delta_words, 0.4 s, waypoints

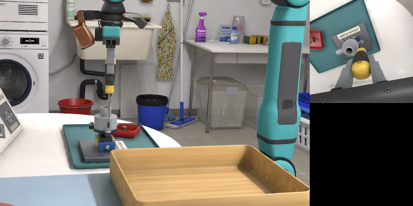R -115 233 1444, 0 100 0, 8 0 -100, 31. Camera 1217, 1 22 98, 100 -5 0

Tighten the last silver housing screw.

R left 1 up 1 away 2 ccw 59 close 8
